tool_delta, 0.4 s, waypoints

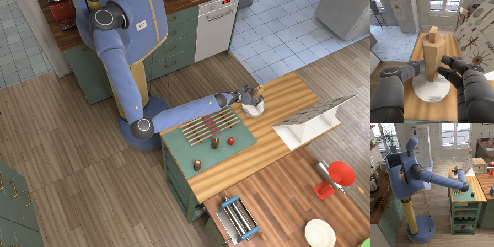R 472 1370 1011, 76 48 45, 49 3 -87, 30, tips 0 -27 176, 15 28 178, -15 24 177. Base. Camera 2419, 2 86 50, 100 -3 0

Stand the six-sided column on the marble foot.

R496501501500500500485t500513496i500487496m500494498 B500500500
